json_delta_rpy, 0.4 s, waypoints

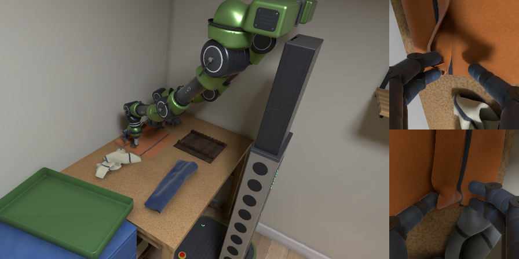R 639 -182 35, 42 6 -91, 90 13 42, 35, tips 0 -27 145, 12 25 146, -12 25 147. L 640 52 35, 42 -9 -90, -88 19 -43, 33, tips 0 26 146, 12 -24 146, -12 -24 147. Base. Camera -218 998 939, 37 -77 -52, -86 -50 13

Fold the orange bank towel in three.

{"right": {"position": {"x": -7.0, "y": -0.2, "z": 0.8}, "rotation": {"roll": 0.1, "pitch": 0.5, "yaw": 0.0}, "thumb": {"thumb_x": 0.0, "thumb_y": 0.1, "thumb_z": -0.2}, "index": {"index_x": 0.0, "index_y": 0.8, "index_z": 0.0}, "middle": {"middle_x": 0.0, "middle_y": 0.1, "middle_z": -0.2}}, "left": {"position": {"x": -6.4, "y": 0.5, "z": 0.7}, "rotation": {"roll": 0.1, "pitch": 0.5, "yaw": 0.0}, "grip": 0.28, "thumb": {"thumb_x": 0.0, "thumb_y": 0.4, "thumb_z": 0.2}, "index": {"index_x": 0.0, "index_y": -1.9, "index_z": -0.1}, "middle": {"middle_x": 0.0, "middle_y": -0.7, "middle_z": 0.3}}, "base": {"forward": 0.0, "left": -0.1, "turn_left": 0.0}}
